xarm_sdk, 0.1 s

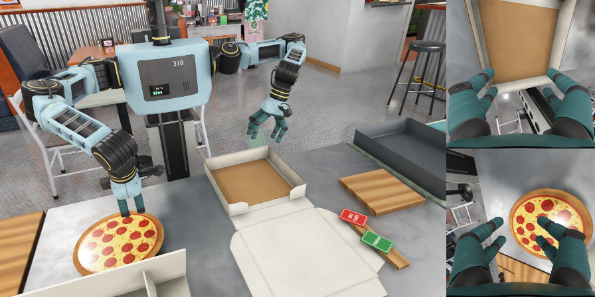R 489 -190 144, -42 0 -91, 91 1 -42, 52, tips 18 -34 131, 19 34 131, -19 34 131, -19 -34 131. L 329 267 161, 0 -34 -94, 0 -94 34, 81, tips 19 49 131, 19 -48 131, -19 -48 131, -19 48 131. Base. Camera 1127 -134 622, -83 26 -50, 33 94 -5
right.set_servo_cartesian([489.1, -189.6, 143.7, -155.0, 0.1, 90.4])
right.set_gripper_position(394)
right.move_thumb(18.3, -34.3, 131.2)
right.move_index(18.6, 33.6, 131.0)
right.move_middle(-18.6, 33.9, 131.0)
right.move_ring(-18.6, -34.0, 131.1)
left.set_servo_cartesian([329.2, 267.5, 161.3, 159.9, 0.0, 0.0])
left.set_gripper_position(614)
left.move_thumb(18.6, 48.5, 130.9)
left.move_index(18.6, -48.4, 130.8)
left.move_middle(-18.6, -48.1, 131.0)
left.move_ring(-18.6, 48.0, 131.0)
base.move(0.0, 0.0, 0.0)

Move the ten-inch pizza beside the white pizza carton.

right.set_servo_cartesian([489.1, -189.3, 143.8, -155.0, 0.1, 90.4])
right.move_thumb(18.3, -34.5, 131.2)
right.move_index(18.6, 33.9, 131.0)
right.move_middle(-18.6, 34.2, 131.0)
right.move_ring(-18.6, -33.8, 131.1)
left.set_servo_cartesian([329.2, 267.8, 161.1, 159.8, 0.0, 0.0])
left.set_gripper_position(618)
left.move_thumb(18.6, 49.1, 130.9)
left.move_index(18.6, -48.8, 130.7)
left.move_middle(-18.6, -48.3, 131.0)
left.move_ring(-18.6, 48.3, 131.0)
base.move(0.0, -0.2, 0.0)
